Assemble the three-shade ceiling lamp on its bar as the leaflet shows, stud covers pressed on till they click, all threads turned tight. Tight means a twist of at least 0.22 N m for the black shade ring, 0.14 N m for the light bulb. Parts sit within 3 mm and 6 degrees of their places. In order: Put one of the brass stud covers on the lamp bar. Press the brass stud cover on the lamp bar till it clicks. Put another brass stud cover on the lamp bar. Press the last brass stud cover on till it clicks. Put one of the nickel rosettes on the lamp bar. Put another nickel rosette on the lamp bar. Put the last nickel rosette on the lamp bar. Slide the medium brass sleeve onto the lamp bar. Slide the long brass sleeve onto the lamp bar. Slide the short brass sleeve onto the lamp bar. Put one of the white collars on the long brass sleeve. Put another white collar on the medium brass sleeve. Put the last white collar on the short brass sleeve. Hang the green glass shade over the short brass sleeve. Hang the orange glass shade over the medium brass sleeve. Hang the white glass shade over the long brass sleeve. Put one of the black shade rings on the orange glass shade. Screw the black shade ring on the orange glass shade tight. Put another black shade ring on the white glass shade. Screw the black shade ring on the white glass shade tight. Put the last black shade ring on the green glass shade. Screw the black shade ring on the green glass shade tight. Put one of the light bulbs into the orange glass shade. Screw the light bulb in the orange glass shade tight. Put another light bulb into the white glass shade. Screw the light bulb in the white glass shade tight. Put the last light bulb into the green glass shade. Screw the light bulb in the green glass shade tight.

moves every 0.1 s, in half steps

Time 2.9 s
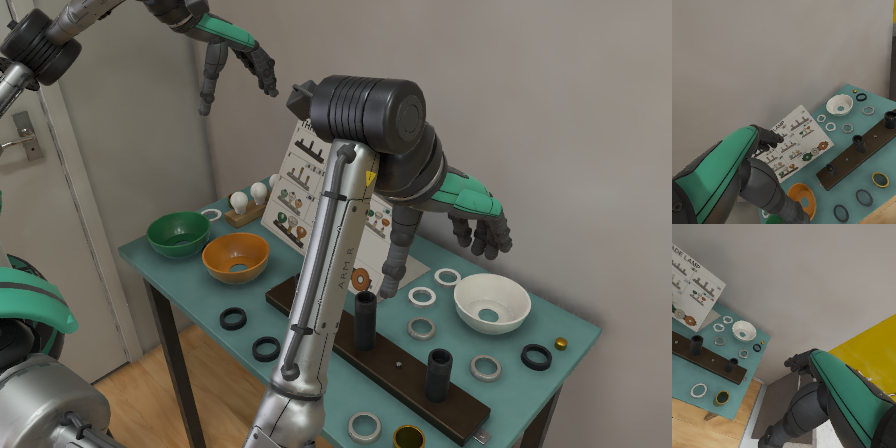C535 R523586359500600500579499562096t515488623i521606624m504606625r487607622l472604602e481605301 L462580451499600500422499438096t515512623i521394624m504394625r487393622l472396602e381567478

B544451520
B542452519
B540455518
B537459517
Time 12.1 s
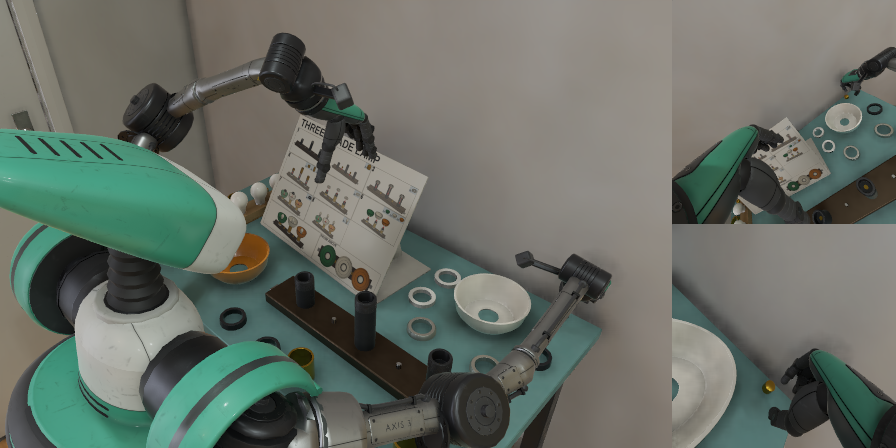C535 R614690452506599513556486582023t515521624i515573625m506544575r491540566l478539560e540655366 L502611456501600502426502432096t515512623i521394624m504394625r487393622l472396602e420599480

R503498508504540513500 L445556550505516493500
R504498512507552517500 L437570557507520491500
R506500511510560521500 L437576559507522491500
R506500511513566520500 L440580555507520491500
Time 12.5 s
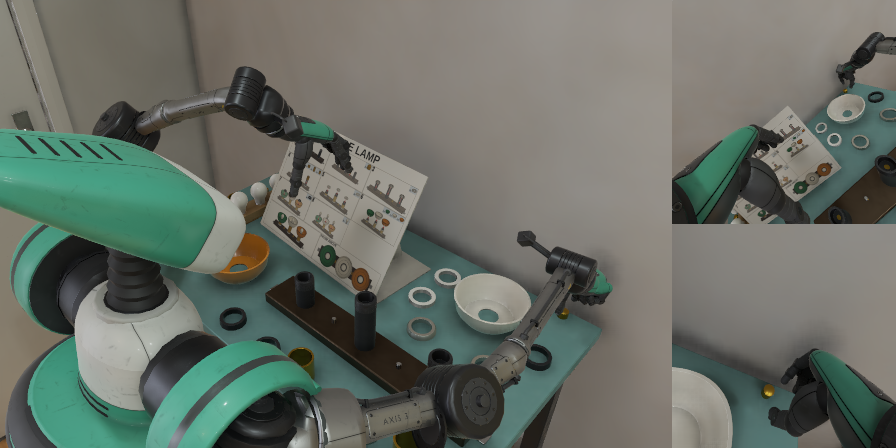C535 R615690454498598518583491555023t515521624i515573625m506544575r491540566l478539560e539655369 L490626467508600505418510443096t515512623i521394624m504394625r487393622l472396602e400611489

R506502509515568518500 L445574550505518491500
R504502512519566515500 L459558535505512493500
R506502509518564513500 L473538523504508497500
R506504509518558511500 L487520510502504500500
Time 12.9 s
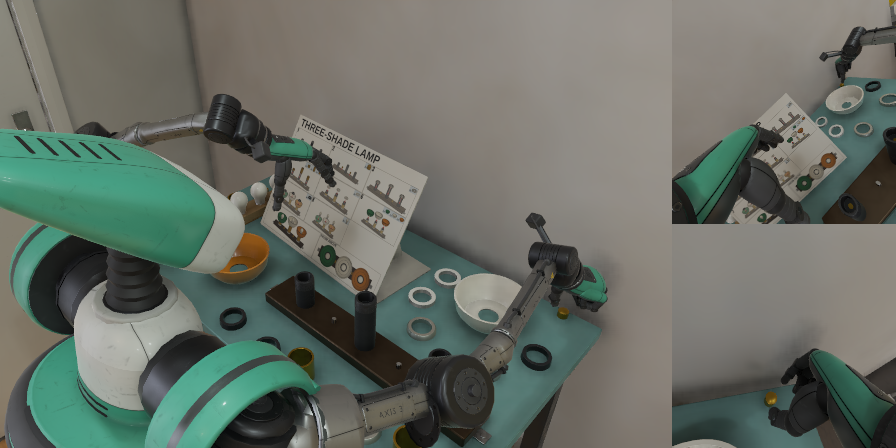C535 R616690457499595531599497511023t515521624i515573625m506544575r491540566l478539560e537655373 L483637474513599508414515451096t515512623i521394624m504394625r487393622l472396602e383622490

R505504507515550508500
R501504506513538504500 L500500500
R501502504508524501500
R498500502504512501500
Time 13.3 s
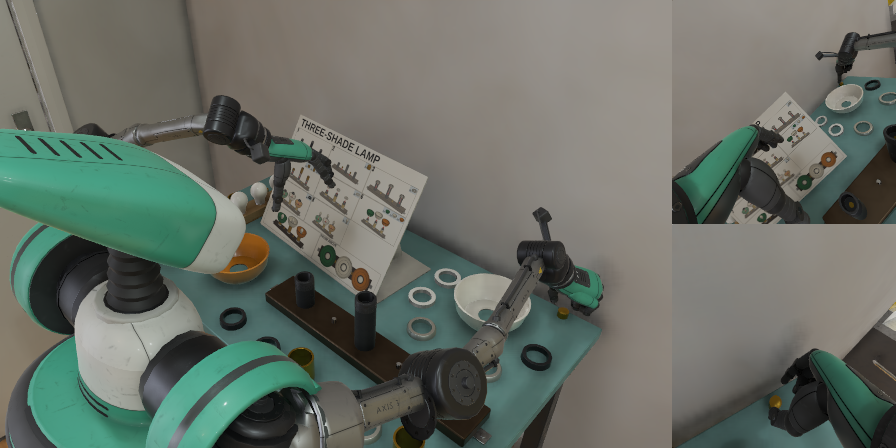C535 R617691458505592538599500488023t515521624i515573625m506544575r491540566l478539560e535655376 L483637474513599507414515451096t515512623i521394624m504394625r487393622l472396602e381622490

hold
hold
hold
R500512500
R500526500
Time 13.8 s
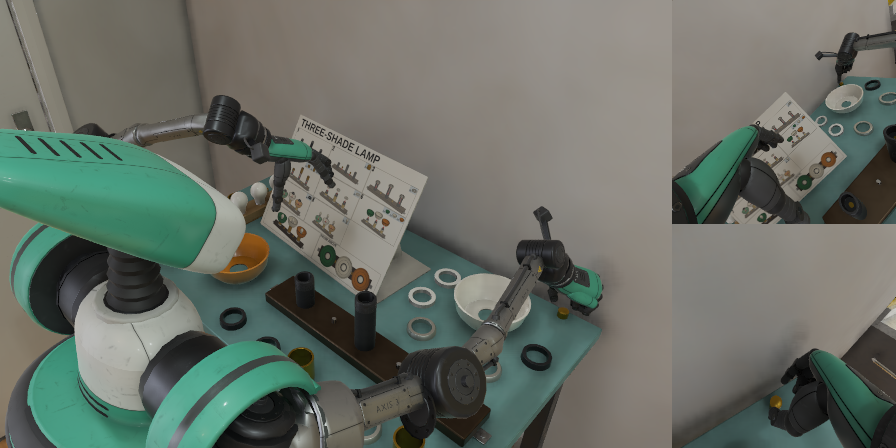C535 R617691458505592539599500487023t515521624i515573625m506544575r491540566l478539560e535655377 L483637474513599507414515451096t515512623i521394624m504394625r487393622l472396602e381622490

R500538500
R500538500500500498500
R498532500
R498524500
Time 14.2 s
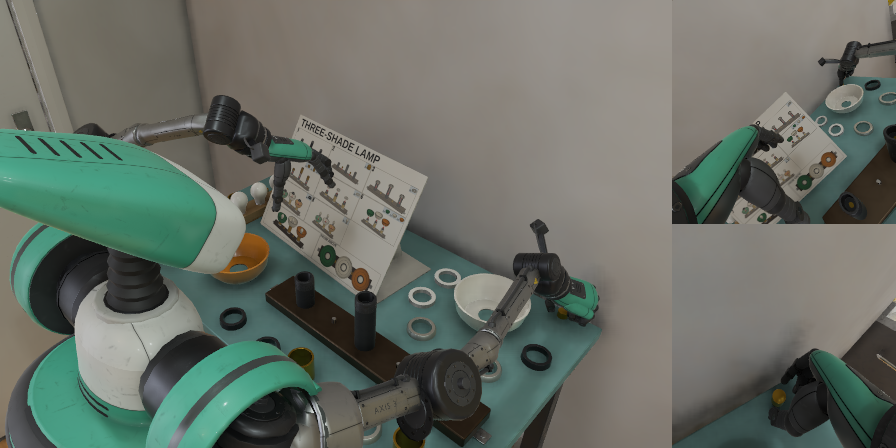C535 R617699458505592538599500487023t515521624i515573625m506544575r491540566l478539560e534657377 L483637474513599507414515451096t515512623i521394624m504394625r487393622l472396602e381622490

hold
R500502500
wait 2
Rt500505500i500495500
hold
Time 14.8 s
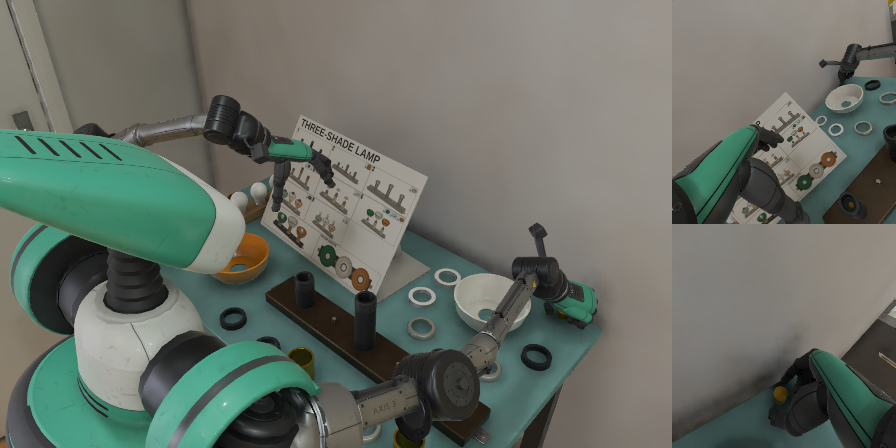C535 R616700458505592538599500487022t515521624i515572625m506544574r491540566l478539560e533657378 L483637474513599507414515451096t515512623i521394624m504394625r487393622l472396602e381622490

Ri500495500
Rt499505500i499495500
Ri499495500
Rt499505500i500495500
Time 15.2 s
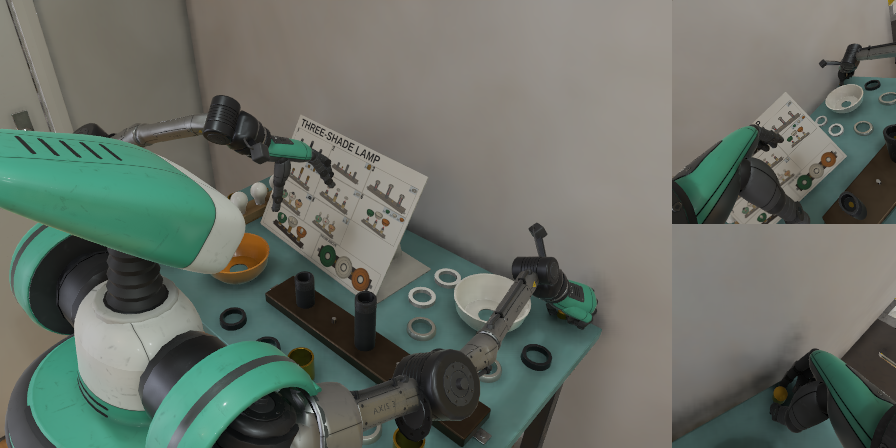C535 R616700458505592538599500487012t515527625i515565626m506544574r491540566l478539560e533657378 L483637474513599507414515451096t515512623i521394624m504394625r487393622l472396602e381622490

Rt500505500i501494500
Rt500505500i501494500
Rt500502499i500498499
R500502500t500506498i501494498m500500499r500500499l500500499
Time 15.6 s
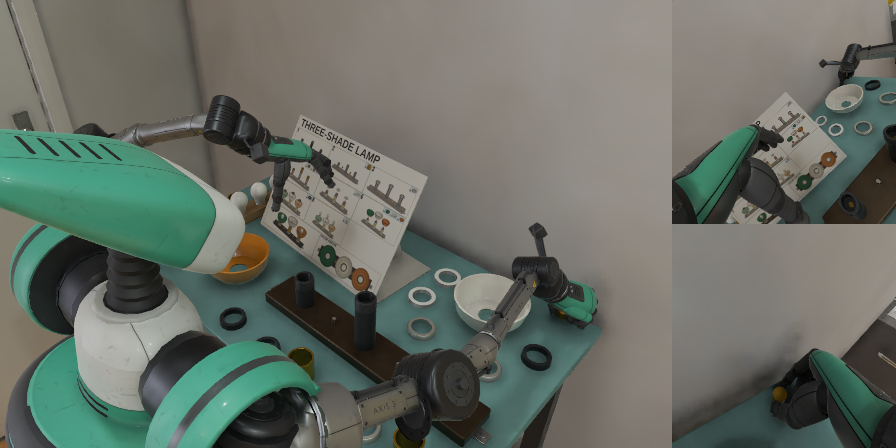C535 R616700458505592538599500487009t515529625i515562626m506544574r491540566l478539560e533657378 L483637474513599507414515451096t515512623i521394624m504394625r487393622l472396602e381622490

Rt500511497i501490497m500500497r500500497l501500497
Rt500507498i501494498
R500498500t500508498i501494498m500500497r500500497l501501497
R500494500t500505499i501496499m500500497r499500497l500500497
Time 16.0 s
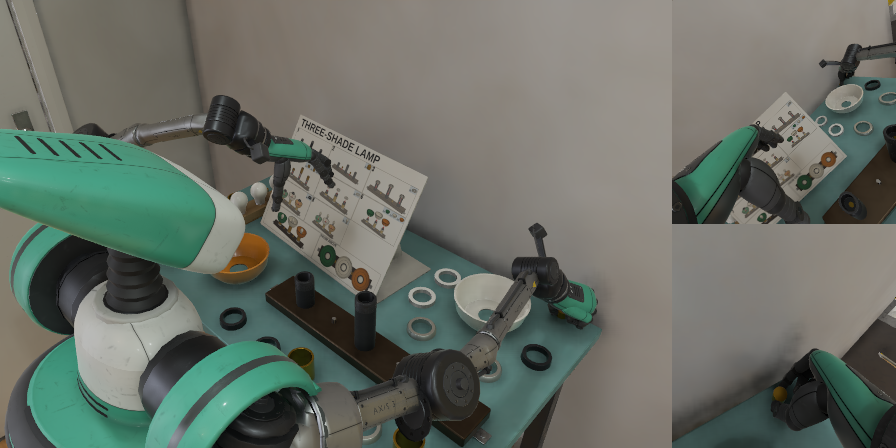C535 R616700458505592538599500487008t516530624i516561625m506544572r491540563l479539557e533657378 L483637474513599507414515451096t515512623i521394624m504394625r487393622l472396602e381622490

R498482498500498500500m500500497
R493464497500494500500m500500497r500501498l500501498
R483448493500484500500m500500497e520506460
R467436485500472500500e526514439
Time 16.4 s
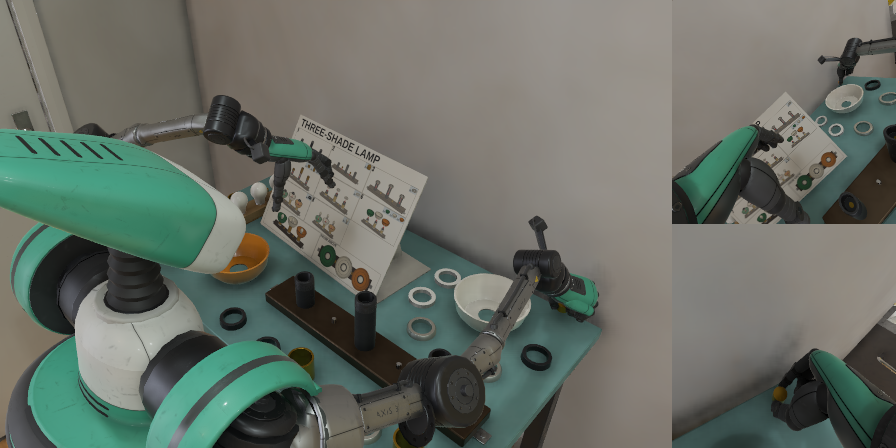C535 R615695458504592539599500489008t515530624i516562626m506544568r490541560l479540554e535658374 L483637474513599507414515451096t515512623i521394624m504394625r487393622l472396602e381622490

R449438476500458502500
R432442469500444502500t501506498i501493498m500500499r499501499l500500499
R421454462500432502500t501508498i501492498m500500498r499501498
R415466461500426502500t501509498i501491497r500501497l500501498
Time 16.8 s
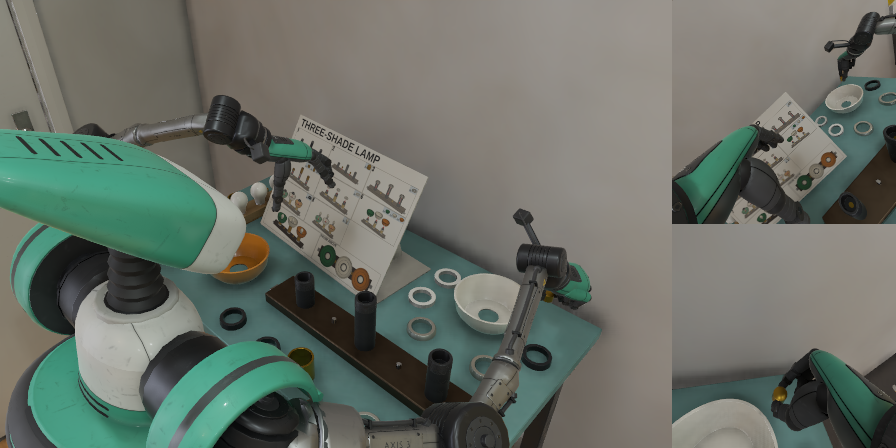C535 R602682452490592537596499527008t515530624i516562626m507544566r490542559l478541553e540663357 L483637474513599507414515451096t515512623i521394624m504394625r487393622l472396602e381623490

R413476462500424502500t501510498i501490497m500501498
R413480462500424502500t501511497i501489496m500501498r500501498l500501498
R413484462500424502500
R411484464501424504500
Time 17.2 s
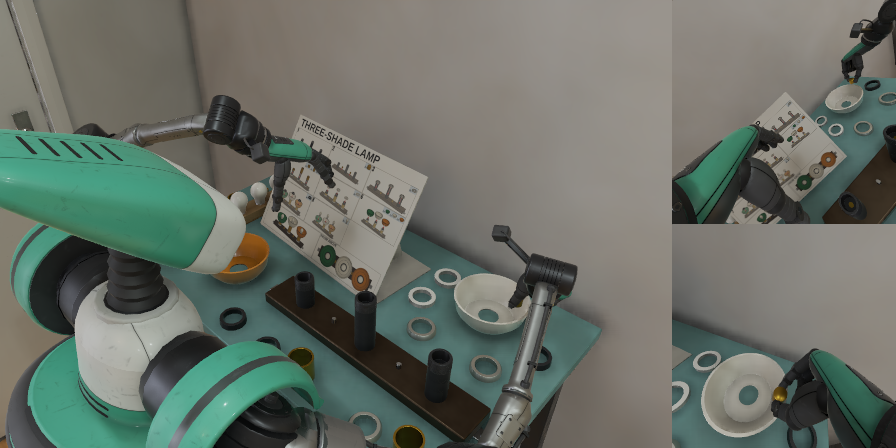C535 R583678444474593527570499571008t515530624i515561625m507545564r490543557l478542551e540666345 L483637474513599507414515451096t515512623i521394624m504394625r487393622l472396602e381623490

R411484464501426504500m500500499
R411486464500426502500
R409486464500424502500
R409486464501424504500e502494502
